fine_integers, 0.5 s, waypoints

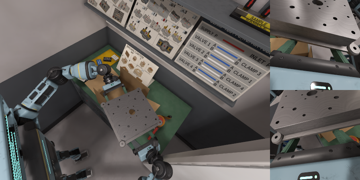R 574 -146 1300, 3 86 -51, 100 -4 -1, 110. L 573 99 1298, 5 -86 -51, -100 -5 -1, 110. Base. Camera 418 -206 2038, 33 38 -87, 86 -50 11
57405,-14645,129995,-16299,-15607,-9130,11000,57316,9900,129798,16331,-15720,9397,10986,0,0,0

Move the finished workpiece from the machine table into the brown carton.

56737,-13859,131293,-15869,-15911,-9410,11000,56838,9185,131035,16173,-15793,9631,10987,0,0,242
